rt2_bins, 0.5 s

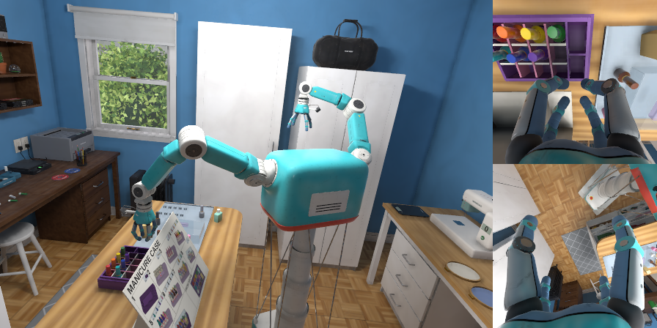R 394 -141 524, 0 0 -100, 0 100 0, 126, tips 0 -73 123, 72 0 123, 0 72 123, -72 0 123. L 93 722 127, 0 2 -100, 94 34 1, 29, tips 0 21 123, 21 0 123, 0 -21 123, -20 0 123. Base. Camera -978 747 824, 87 -37 -33, -36 -93 8

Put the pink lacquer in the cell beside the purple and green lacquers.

0 128 128 128 128 128 128 0 128 128 128 128 128 128 128 128 128 128 128 128 151 38 128 127 128 128 199 128 127 128 128 128 128 128 128 129 128 128 128 128 128 128
